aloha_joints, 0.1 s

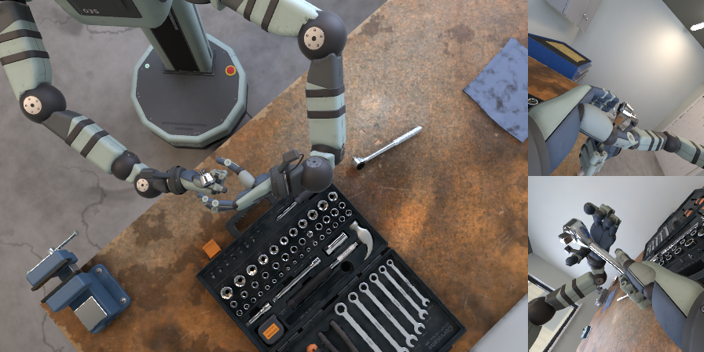R joints 69 -9 88 51 -15 -40 3, 453 290 167, -68 66 33, 68 73 -5, 0, tips 54 80 66, 19 36 49, 4 36 44, -10 35 42. L joints 117 60 28 73 -69 -57 40, 499 271 248, -39 -92 -5, -92 39 -1, 64, tips 13 -1 104, 18 -77 106, 4 -77 105, -10 -78 103. Torso joints 724. Camera 568 378 984, -11 -1 -99, -6 100 0
[2.049, 1.054, 0.496, 1.265, -1.198, -0.998, 0.691, 0.80, 0.013, -0.001, 0.104, 0.018, -0.077, 0.106, 0.004, -0.077, 0.105, -0.010, -0.078, 0.103, 1.205, -0.164, 1.540, 0.894, -0.265, -0.705, 0.046, 0.00, 0.054, 0.080, 0.066, 0.019, 0.036, 0.049, 0.004, 0.036, 0.044, -0.010, 0.035, 0.042, 0.724]

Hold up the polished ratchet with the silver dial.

[1.940, 1.079, 0.655, 1.090, -1.200, -1.114, 0.776, 0.87, 0.013, 0.003, 0.104, 0.018, -0.082, 0.106, 0.004, -0.082, 0.105, -0.010, -0.082, 0.103, 1.213, -0.133, 1.537, 0.934, -0.268, -0.695, 0.049, 0.00, 0.054, 0.080, 0.067, 0.019, 0.038, 0.047, 0.004, 0.038, 0.044, -0.010, 0.037, 0.040, 0.724]
